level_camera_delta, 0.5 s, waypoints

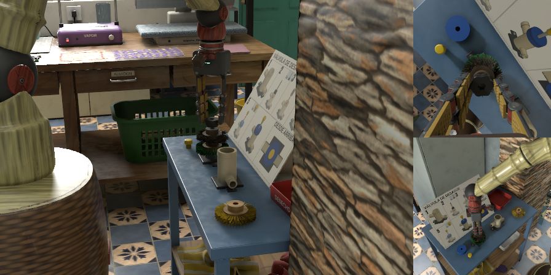R 10 459 1508, 0 100 -1, 92 0 -39, 39. Camera 588, 0 33 94, 100 1 0

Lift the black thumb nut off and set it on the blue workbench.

R500499501501454500488
